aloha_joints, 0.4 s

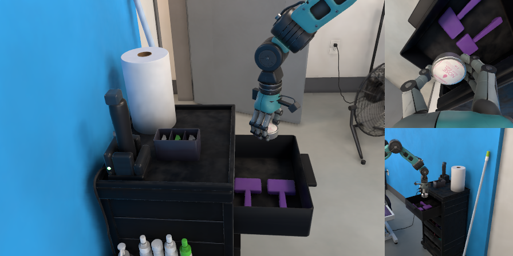R joints -24 50 92 0 38 -71, 510 222 856, 0 0 -100, -9 100 0, 54, tips 0 -35 121, 19 27 123, 0 34 123, -19 29 123. Camera -27 872 1380, 69 -50 -52, -62 -78 -7
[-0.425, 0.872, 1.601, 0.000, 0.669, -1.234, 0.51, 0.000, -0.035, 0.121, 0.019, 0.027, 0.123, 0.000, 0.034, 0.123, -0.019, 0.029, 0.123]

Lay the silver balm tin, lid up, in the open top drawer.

[-0.337, 1.040, 1.540, 0.000, 0.564, -1.322, 0.37, 0.000, -0.001, 0.111, 0.019, 0.007, 0.118, 0.000, 0.015, 0.119, -0.019, 0.008, 0.118]
